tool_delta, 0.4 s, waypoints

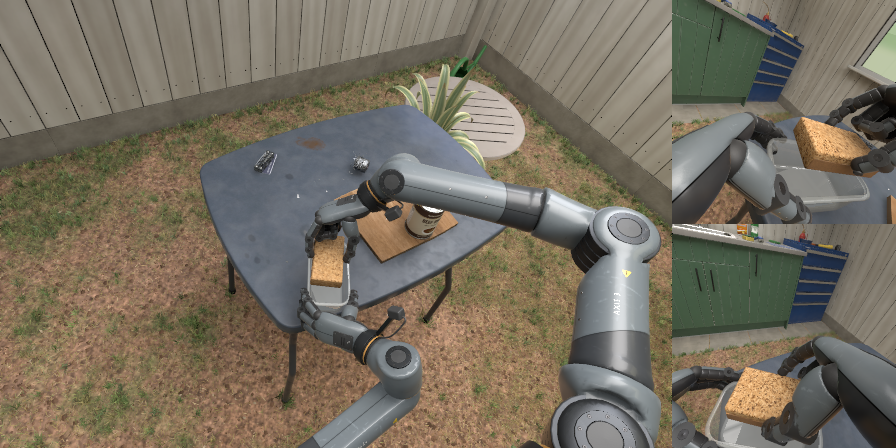R 81 722 461, -5 91 -41, -98 3 19, 38, tips 17 8 124, 27 80 125, 6 45 63, -14 43 57. L 92 786 393, -4 47 88, 99 -7 8, 83, tips 17 3 124, 28 -99 125, 6 -94 125, -17 -92 121. Camera 835, 11 80 59, 99 -13 0

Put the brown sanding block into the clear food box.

R501490508505501491485t502518499i499483498m500500500r500500500 L500500500500500500485t501485502i500512502m499504500r500500500
